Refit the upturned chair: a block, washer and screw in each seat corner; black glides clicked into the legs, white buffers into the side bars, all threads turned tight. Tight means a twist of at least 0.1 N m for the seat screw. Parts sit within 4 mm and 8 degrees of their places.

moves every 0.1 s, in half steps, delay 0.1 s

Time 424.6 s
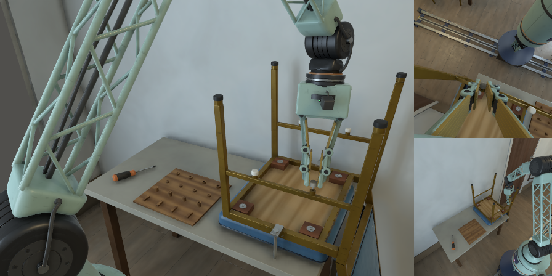C526 R560619438492597478405499532018e497454409

R500502500
hold
hold
hold
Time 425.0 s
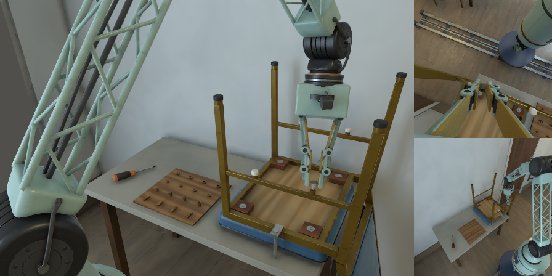C526 R560619438492597477405500532018e497454410

hold
R503502506
R504506513
R505508517
R505506514
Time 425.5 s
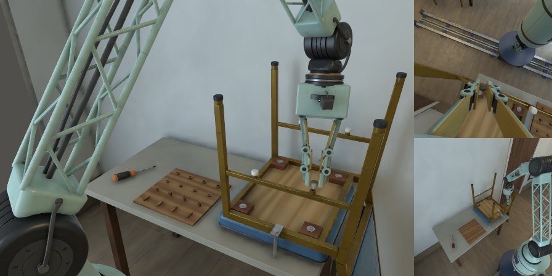C526 R560620439492597477405500532018e498454411

R504506510
R501510504503500500500
R500510503
R500508500
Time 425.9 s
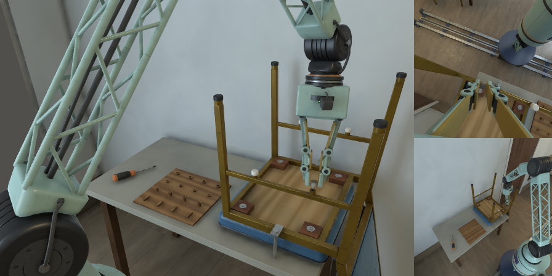C526 R561621441492597477405500532018e499456413

R500506500
R500506500
R500506500
R500506500
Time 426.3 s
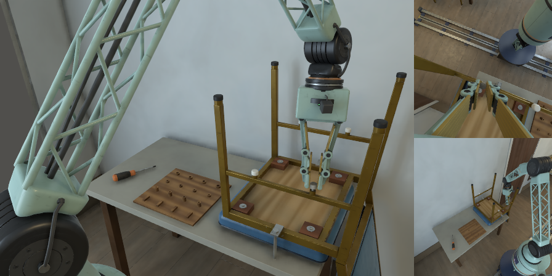C526 R561623441492597478405500532018e500456413

R500504500
hold
hold
hold
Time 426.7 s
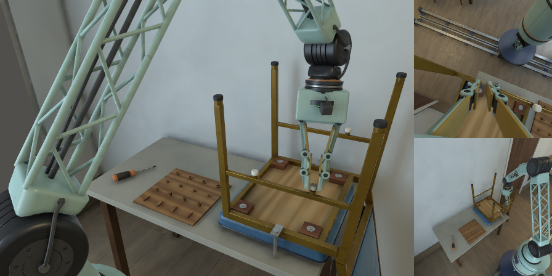C526 R561624441492597478405500532018e500457413

hold
hold
R500498500
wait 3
R500506500
R500510500
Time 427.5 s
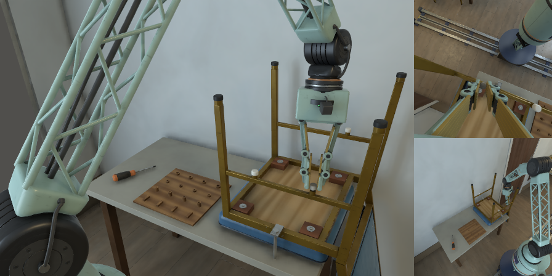C526 R561623441492597478405500532018e500457413

R500512500
R500512500
R500516500
R499518499
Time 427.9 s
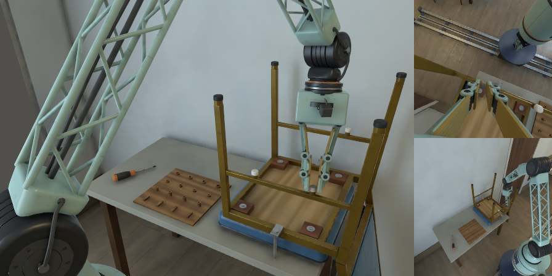C526 R561625442492597477405500532018e501458414

R499520499
hold
R499520499500500500500
hold
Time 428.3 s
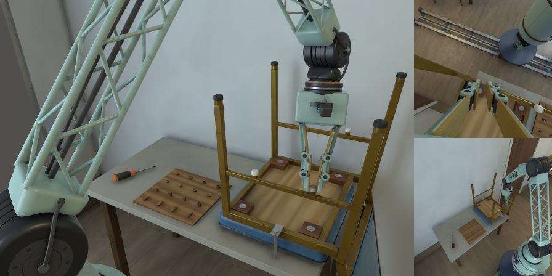C526 R561625442492597477405500532018e501458414

hold
R499510499
R500504500
R500500500
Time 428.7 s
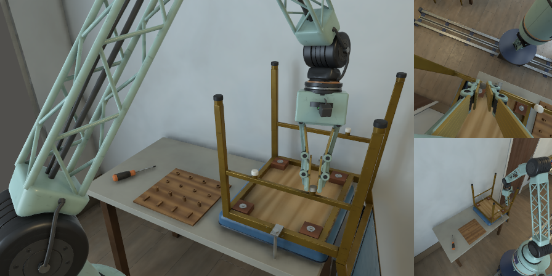C526 R561625442492597477405500532018e501458414

R500498500
hold
hold
R500498500500500500513
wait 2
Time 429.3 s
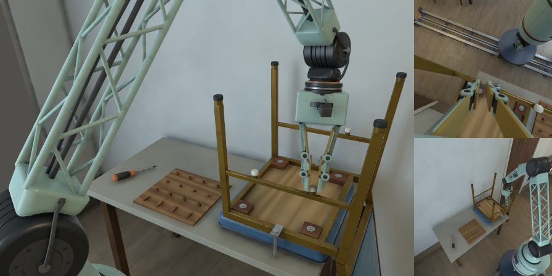C526 R561625442492597477405500532018e501458414

hold
hold
hold
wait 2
R500484500
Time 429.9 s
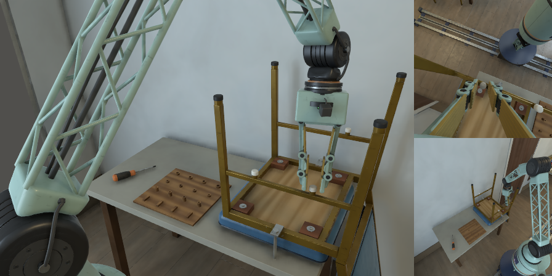C526 R561625442492597477405500532031e501457414

R500468503
R501452516
R504446534500500500540
R507446561499500501540
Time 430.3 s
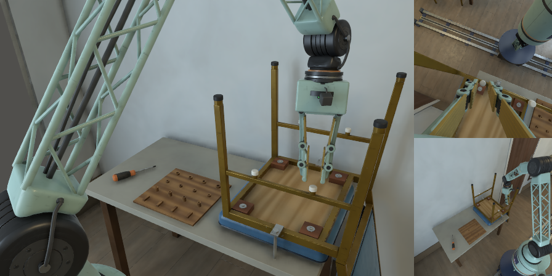C526 R561617444493597478405500532031e497455412

R511450585499500501540
R512456592499500501540
R509458584500500500540
R507470564
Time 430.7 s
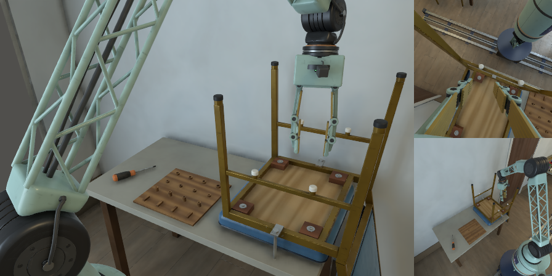C526 R563606461492597477405500532071e495456418

R505484541
R504494519
hold
R500500500
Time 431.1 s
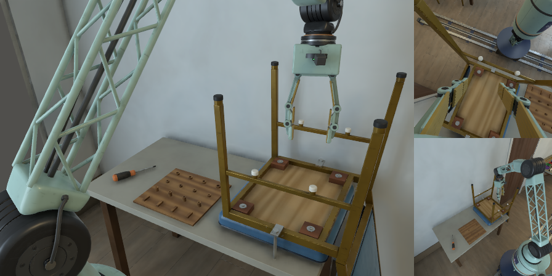C526 R564602469492597477405500532089e495458422

hold
hold
hold
hold
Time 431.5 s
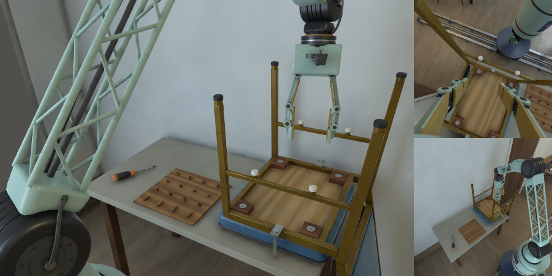C526 R564602469492597477405500532089e495458422

hold
hold
hold
hold
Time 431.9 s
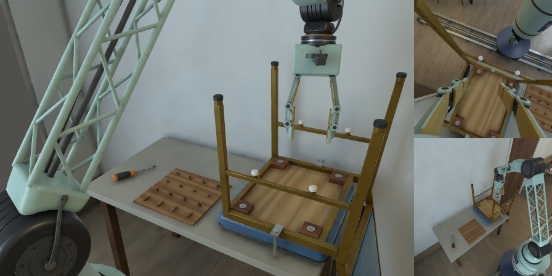C526 R564602469492597477405500532089e495458422

hold
hold
hold
hold
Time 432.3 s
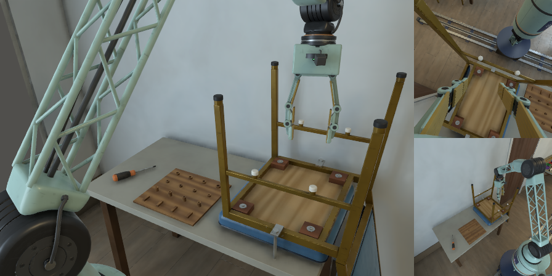C526 R564602469492597477405500532089e495458422

done
